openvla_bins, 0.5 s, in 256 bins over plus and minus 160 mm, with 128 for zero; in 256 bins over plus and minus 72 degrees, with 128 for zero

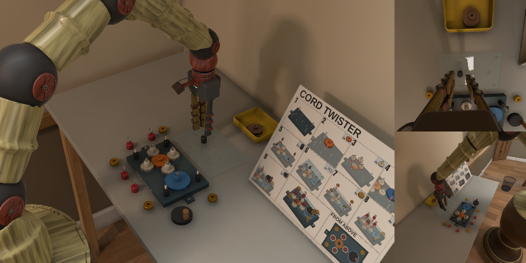R 19 -16 1535, 1 77 64, 54 53 -65, 30. Base. Camera 1034, -1 -77 -64

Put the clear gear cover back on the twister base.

128 135 134 128 128 128 58 128 128 128
